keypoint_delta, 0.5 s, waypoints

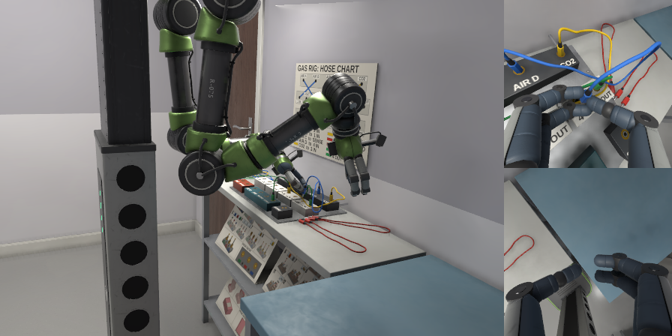R 255 270 860, 24 94 -23, -9 -22 -97, 16, tips 0 -17 130, 12 16 131, -12 16 130. L 196 407 1319, 62 71 -33, -28 -19 -94, 0, tips 0 7 129, 12 -13 133, -12 -1 128. Base. Camera 1334, 1 24 97, 100 -3 0

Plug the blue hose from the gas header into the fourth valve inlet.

R500500500500501505499499496t500498500i500500500m500500500 L518515493500500500500500500t500492495i500512494m500502499 B500500500
